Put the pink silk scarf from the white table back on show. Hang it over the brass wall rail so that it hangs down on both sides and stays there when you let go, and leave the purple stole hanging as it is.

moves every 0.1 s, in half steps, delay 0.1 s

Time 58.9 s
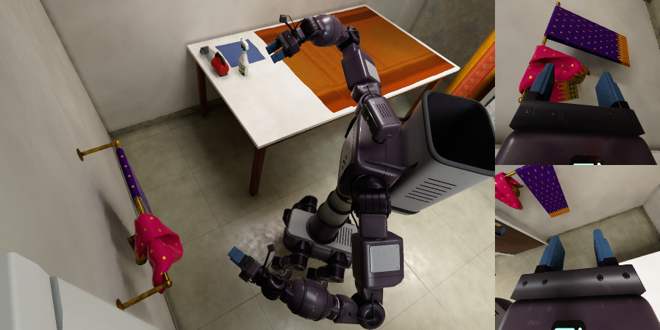C555 R534667505418550473469500595050e634680567 L502755332421500562510599513070e622769287

hold
hold
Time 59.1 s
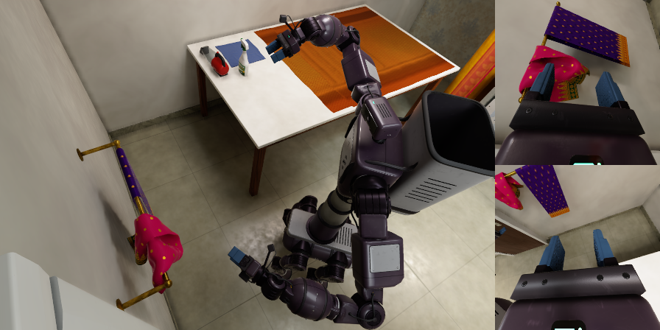C555 R534667505418550473469500595050e634680567 L502755332421500562510599513070e622769287

done
